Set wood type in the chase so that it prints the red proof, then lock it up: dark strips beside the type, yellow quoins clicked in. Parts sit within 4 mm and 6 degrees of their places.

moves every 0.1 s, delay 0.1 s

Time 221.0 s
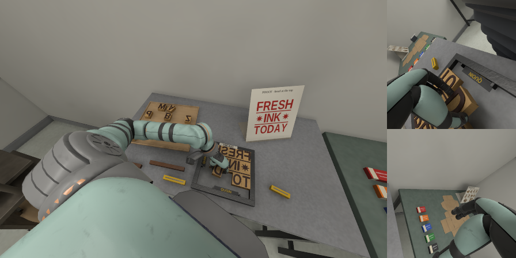C551 R620501266500600500597500525081t513490603i518589604m503590605e604487192 L526631300499600500407499537020t513483604i513439605m506462553e436596326 E535550

L509501492500495499500
hold
hold
hold
hold
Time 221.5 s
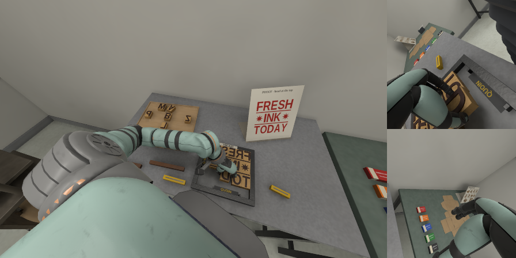C551 R620501266500600500597500525081t513490603i518589604m503590605e604487192 L532632296500600500404500528020t513483604i513439605m506462553e441600324 E535550

hold
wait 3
L498505500500498500500
L498511501500497500500
L499514500
L499515499
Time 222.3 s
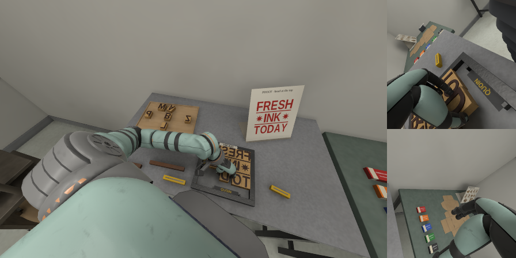C551 R620501266500600500597500525081t513490603i518589604m503590605e604487192 L531634296500600500404500526020t513483604i513439605m506462553e440602322 E535550

L499511499
L499506500
L500502501
L500500503
hold
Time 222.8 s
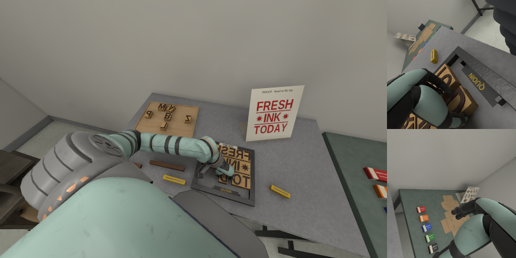C551 R620501266500600500597500525081t513490603i518589604m503590605e604487192 L531640297500600500403500526020t513483604i513439605m506462553e439603320 E535550

Lt503483496
hold
hold
Lt500491498i500509498
Lt499500500i500500501
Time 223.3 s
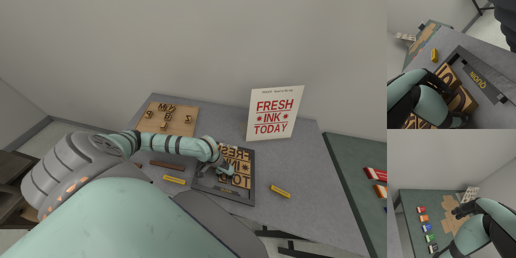C551 R620501266500600500597500525081t513490603i518589604m503590605e604487192 L531640297500600500403500526020t515483604i513439605m506462553e439603320 E535550

Lt499501500i500499500
Lt499501500i500499500
Lt500502500i501498500
Lt500502500i501497500
Lt500503500
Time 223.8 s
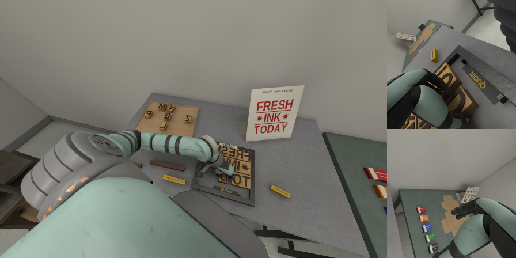C551 R620501266500600500597500525081t513490603i518589604m503590605e604487192 L531640297500600500403500526024t514485605i513436606m506462553e439603320 E535550

Li500498500m500501503
Lt499501500i499499500m500500505
Lm500500505
L499498500500500497500m500500505
L499497500498500492500m500500504
